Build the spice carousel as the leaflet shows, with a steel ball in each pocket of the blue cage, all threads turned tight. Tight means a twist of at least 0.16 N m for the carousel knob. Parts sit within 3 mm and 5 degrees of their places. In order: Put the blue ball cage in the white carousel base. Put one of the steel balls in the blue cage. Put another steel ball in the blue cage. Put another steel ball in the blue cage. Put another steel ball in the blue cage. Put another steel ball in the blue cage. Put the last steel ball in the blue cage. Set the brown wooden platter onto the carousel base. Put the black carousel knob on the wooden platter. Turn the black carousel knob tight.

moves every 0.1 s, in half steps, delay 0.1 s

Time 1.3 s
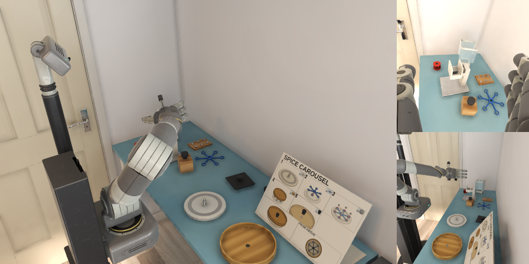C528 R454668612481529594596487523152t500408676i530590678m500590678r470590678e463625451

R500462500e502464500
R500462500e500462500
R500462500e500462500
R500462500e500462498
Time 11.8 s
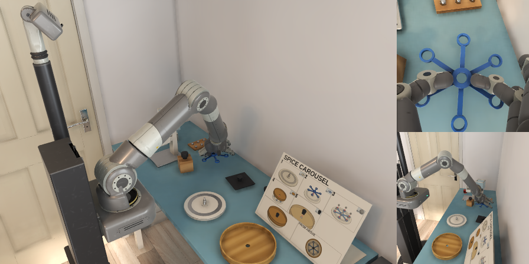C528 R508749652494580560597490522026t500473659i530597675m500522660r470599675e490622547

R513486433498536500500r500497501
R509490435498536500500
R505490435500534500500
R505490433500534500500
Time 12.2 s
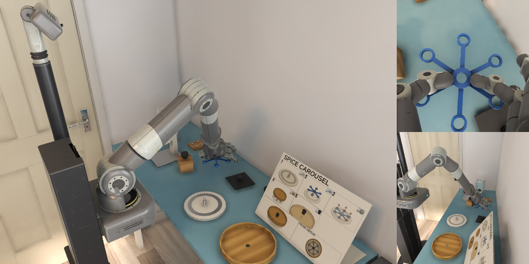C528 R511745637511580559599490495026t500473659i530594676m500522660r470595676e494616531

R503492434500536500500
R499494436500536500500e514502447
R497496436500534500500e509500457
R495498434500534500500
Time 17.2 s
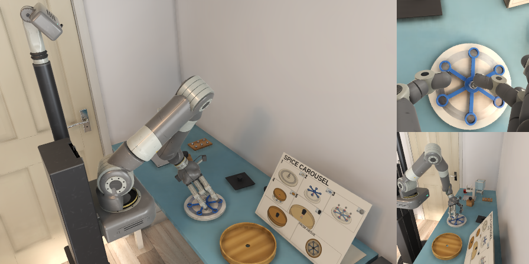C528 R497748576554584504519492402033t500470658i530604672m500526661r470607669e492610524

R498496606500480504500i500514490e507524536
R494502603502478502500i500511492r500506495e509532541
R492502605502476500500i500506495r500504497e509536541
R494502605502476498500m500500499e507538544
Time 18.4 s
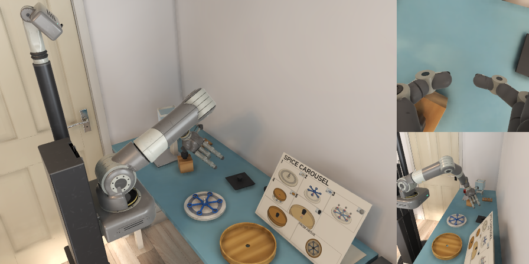C528 R494746646543585529566491426032t500471658i530622659m500526660r470625657e495632549

R496510603502476500500e493556543
R494514603502476500500e489560545
R489518601504476500500e485562545
R487520601504474498500e477562548
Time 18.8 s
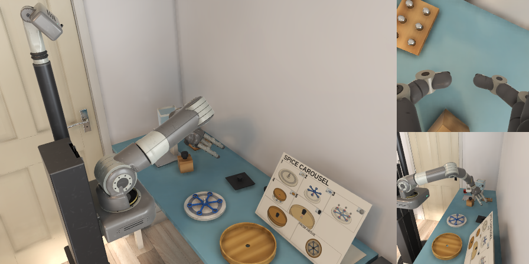C528 R493748669537586536579491439032t500471658i530622659m500526660r470625657e493645560

R487520601506474498500e473562546
R486516603508476497500e467566549
R485514601508476497500
R485514593508476497500
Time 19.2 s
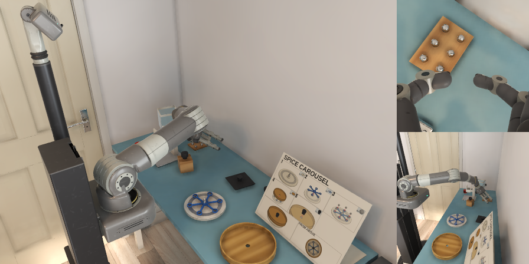C528 R490752692530584544589492455032t500471658i530622659m500526660r470625657e486659571

R486514583508478497500
R490514559506486498500
R495512534506492498500
R499506514
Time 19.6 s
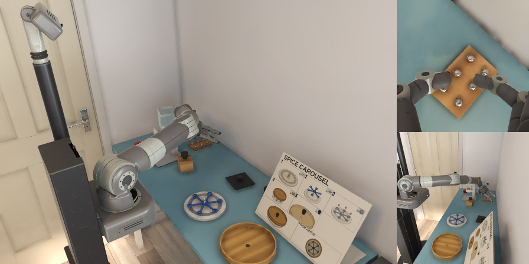C528 R487756710524583551595492469032t500471658i530622659m500526660r470625657e476671580

R502502504
R500500500
hold
R500500500t500504499i500502498m500496500
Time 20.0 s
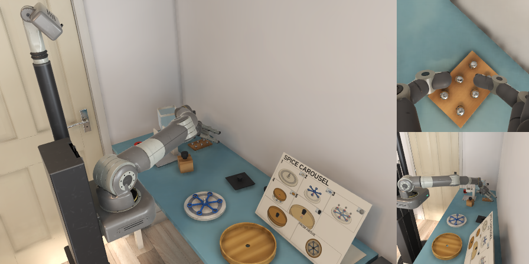C528 R487757712524582553595492470032t500471658i530622659m500526660r470625657e475673580

R500508500t500505499m500495500
R500518500t500505500
R500522500t500504500i500503497m500495500
R500520500m500495500
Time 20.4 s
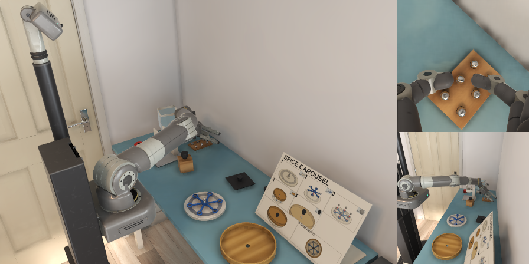C528 R487758712524582553595492470024t500475658i530621660m500522660r470625657e475674581

R500514500t500503500m500495500
R500510500t500503500m500495500
R500504500t500504500m500495500
Rt500504500m500495500
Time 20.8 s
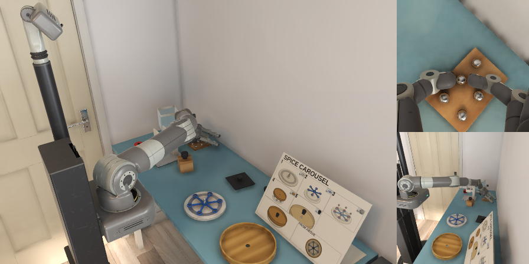C528 R487762712524582553595491470016t500478658i530621660m500517660r470625657e474676581

Rt500504499m500495500
Rt500504499m500495500
Rt500501499m500499500
Ri500503497m500497498r500498501
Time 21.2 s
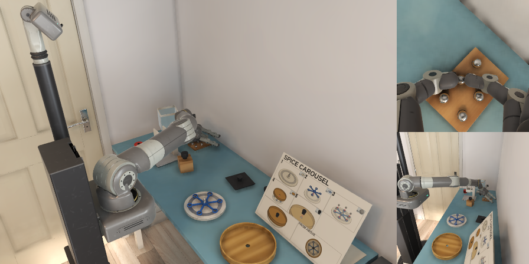C528 R487762712524581553595491470008t500481658i530621660m500512661r470625657e474676581

Rt500502498i500499501m500495496r500493506
R500498500i500495504r500493506
R502488496t500504498i500494505m500495497r500492506
R505474488i500494505m500495498r500492506
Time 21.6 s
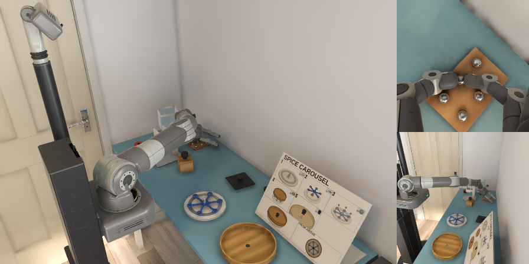C528 R487762712524582553595492470008t500480658i530619662m500512660r470620661e474676581

R514460467504504500500i500495504r500492506
R520452442506508498500r500492505e561438455
R526452422506512498500r500492505e566430441
R528456412504514498500r500492505e558426438
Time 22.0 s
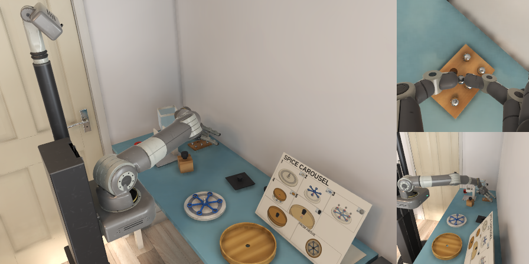C528 R489754705527580554594491467008t500481658i530612667m500512660r470610668e482666575

R525462406504514498500i500499501r500493504e549428436
R523466402502514496500e541434437
R521470400502514496500e534440439
R519472402500514498500e526442442
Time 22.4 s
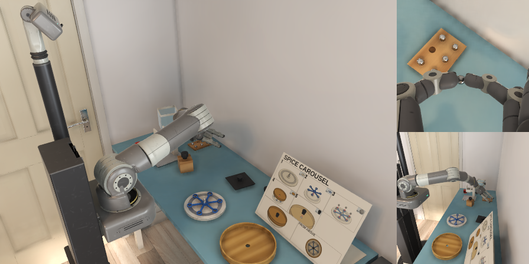C528 R495745685534577554590490457008t500481658i530611668m500512660r470602673e494651561

R515476401500516498500e520444442
R511478399500516498500e514446445
R506480397498516498500e510448447
R504482397498516498500e504448450
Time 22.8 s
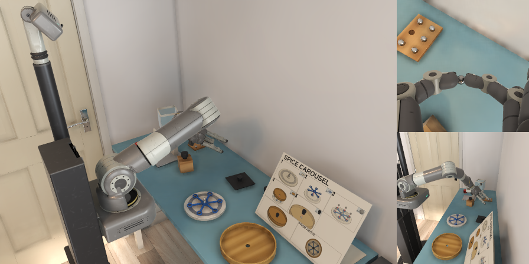C528 R498740663542575551584489447008t500481658i530611668m500512660r470601673e499638547

R500486398496518500500e499450454
R498488398496518500500e495452456
R494490398496518500500e491452461
R490494396494518500500e489454463
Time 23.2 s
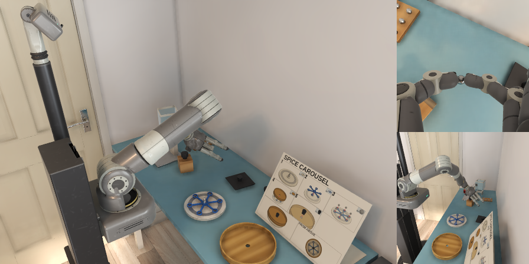C528 R499736640548576545577488437008t500481658i530611668m500512660r470601673e500627536

R487498399494518500500e488458467
R483502399494518502500e486460469
R479506399492516503500e484464473
R475510400492518505500e484468479
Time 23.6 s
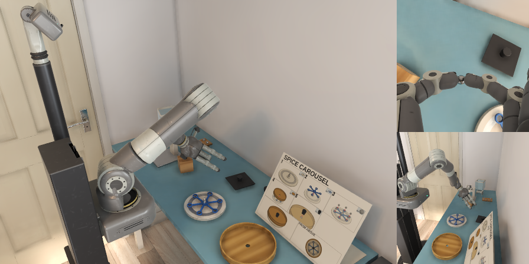C528 R496736617552577536568487428008t500481658i530611668m500512660r470601673e497618527

R473518404492518505500e487476487
R471526406492518505500e491486493
R469540412490516507500e500502502
R470552420490514507500e511518513
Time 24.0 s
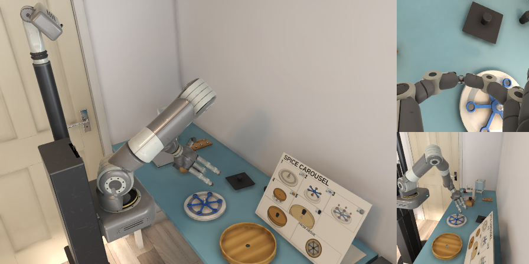C528 R490740595554580526559486421008t500481658i530611668m500512660r470601673e495613523

R475562438494512506500e522542524
R481568457496508504500e526552532
R490556479496504502500e520548531
R495536492e514534521
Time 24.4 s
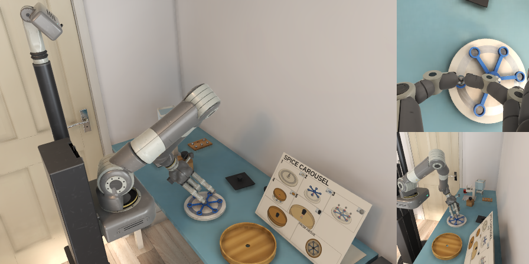C528 R485753581552584518553485417008t500481658i530611668m500512660r470601673e499621527

R498516498
hold
hold
R500504498t500503499m500495498
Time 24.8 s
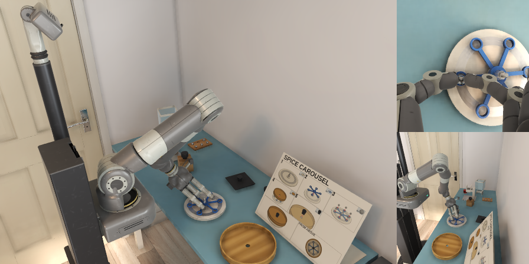C528 R484758580552584517553484416008t500481658i530611668m500512660r470601673e501625530

R500508496t500501500m500498499
Rt500499500m500501500
R500500500t500498500m500503500
R500488502t500496500m500504500
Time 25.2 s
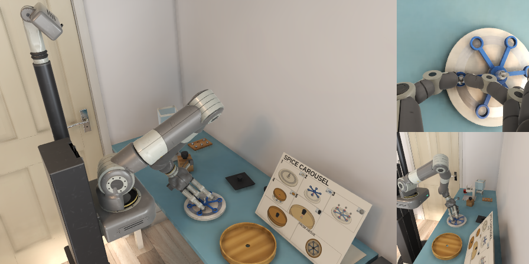C528 R484759580552584516553484417008t500480658i530611668m500512660r470601673e501626531

R505472508502498500500t500495500m500505500
R512454527504492496500t500490500i500507495m500513500r500511493e486464477
R520444549506488494500t500493500i500508494m500511500r500516490e484462475
R529448572508482493500i500511491r500519488e488472479
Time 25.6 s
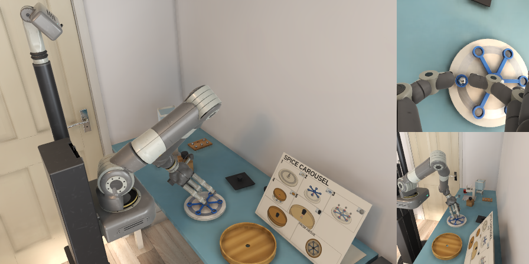C528 R486751584553583520556485418024t500474658i530614666m500521660r470605671e499621528

R533458588507476491500i500507494r500514490e497488486
R531468596507474491500i500505495r500508493e506506494
R529476598510474493500i500505496r500505496e512516497
R525484600510474495500e516524503
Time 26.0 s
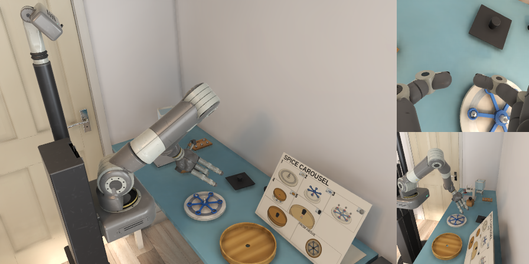C528 R493743604553578533568485428032t500471658i530619662m500526660r470622659e498618525

R522488603510474497500t500501500e517530509
R516492605510474497500i500505496e517534513
R512494605508472497500e515538519
R506498606508472499500i500502498e512540525
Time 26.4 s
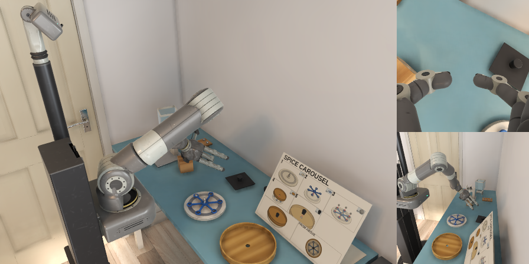C528 R497740627547575547580487442032t500471658i530623658m500526660r470625657e501623528

R502502606506472500500e510540529
R496506607506472500500e507542536
R492508607504474502500e501540542
R488510605502474502500e496540548
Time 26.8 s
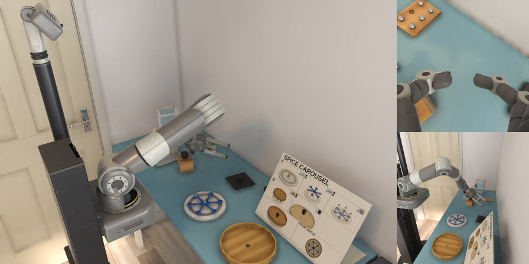C528 R497740651536573559590488459032t500471658i530624657m500526660r470625657e502631535

R482512606502474502500
R478518604502474504500
R473522602500476504500e475536566
R469526599498476502500e467538571
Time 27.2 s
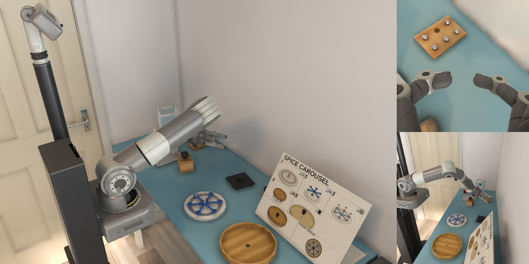C528 R493743674523573564597490477032t500471658i530624657m500526660r470624657e499639547

R465532595496476502500e461542573
R466538587494480502500e463552567
R469544574496484502500
R479542546498490502500
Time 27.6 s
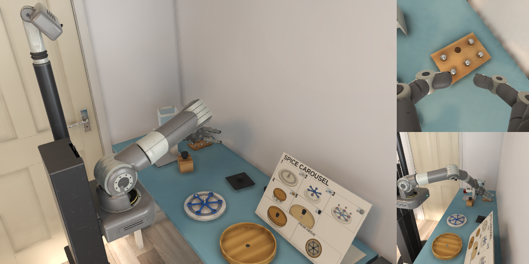C528 R486750694511576564599491494032t500471658i530624657m500526660r470624657e491648563

R490532521498494500500
R498518504
R498508500
hold
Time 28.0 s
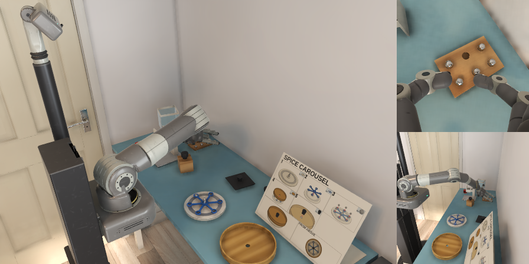C528 R484756699508577564600491498032t500471658i530624657m500526660r470624657e488656568

hold
R500512496t500504500m500495500
R500526494t500505500
R500530494m500495500
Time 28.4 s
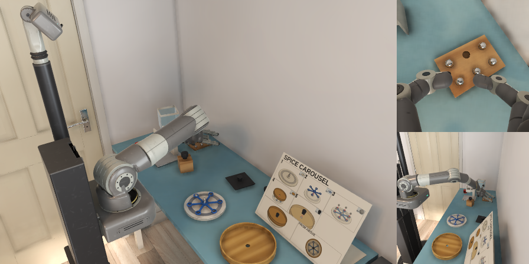C528 R483758698508577564600491498028t500473658i530624657m500524660r470624657e488656568

R500524498t500504500m500495500
R500518498m500495500
R502512498t500503500m500495500
R502506500t500503500m500495500
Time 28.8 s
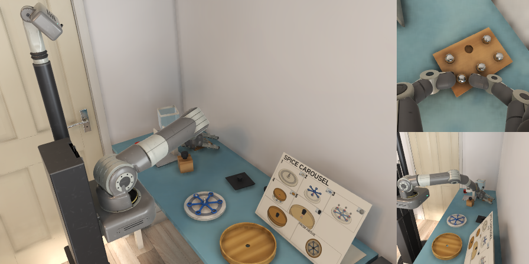C528 R483763698508576564600491498018t500477658i530624657m500518660r470624657e488659569

Rt500504500m500495500
Rt500504500m500495500
Rt500504500m500495500
Rt500504500m500499499
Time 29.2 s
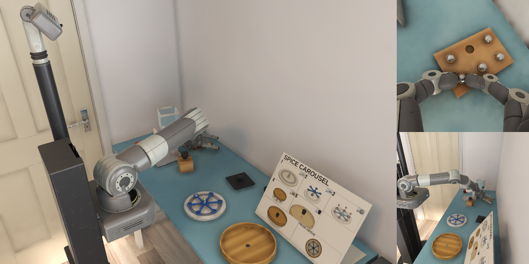C528 R483763698508576564600491498010t500481658i530624657m500513661r470624657e488660569

Rt500499500m500499499
Rt500501499i500498502m500496497r500499501
R504502500t500501499i500493506m500493497r500495504
R504492496500502500500t500502499m500494497r500492507
